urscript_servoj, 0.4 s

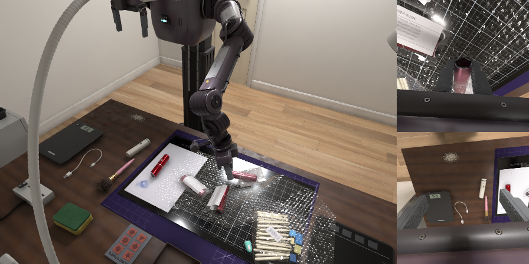R joints 162 -5 -136 92 -27 69 -161, 443 39 417, 0 0 -100, 0 100 0, 110. L joints 89 37 -128 41 -69 12 -144, 568 517 49, -7 28 -96, -90 -44 -6, 25. Torso joints 698. Camera 1142 709 716, -68 -38 -63, -50 87 1
servoj([2.8191, -0.0922, -2.3736, 1.6021, -0.4627, 1.2059, -2.8177]) # right
rq_move(0) # right
servoj([1.5466, 0.6411, -2.2330, 0.7120, -1.1988, 0.2076, -2.5164]) # left
rq_move(198) # left
set_torso([0.698])

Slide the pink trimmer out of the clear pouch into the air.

servoj([1.4795, 0.5215, -2.2940, 0.6043, -1.2264, 0.1860, -2.5062]) # left
rq_move(255) # left
